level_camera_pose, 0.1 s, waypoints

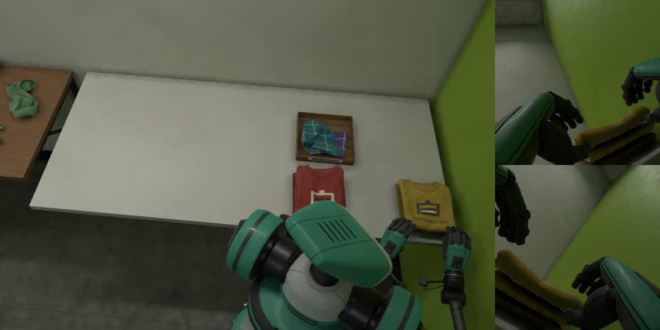R 748 1391 675, 18 35 92, 6 -94 34, 32, tips 15 23 125, 21 70 125, 4 70 125, -13 70 122, -28 71 109. L 611 1389 689, 66 31 69, -13 95 -30, 31, tips 14 -24 124, 21 -69 125, 4 -69 125, -13 -70 121, -27 -72 109. Base. Camera 2262, 2 82 57, 100 -2 0
R687848419518535592506406534032t500500500i500500500m500500500r500500500l500500500 L653847422566531569487595470031t500500500i500500500m500500500r500500500l500500500 B500500500

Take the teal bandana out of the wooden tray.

R685847415517535592507406535031t500501500m501499500l500499500 L650846419566531568487594469030i501500500
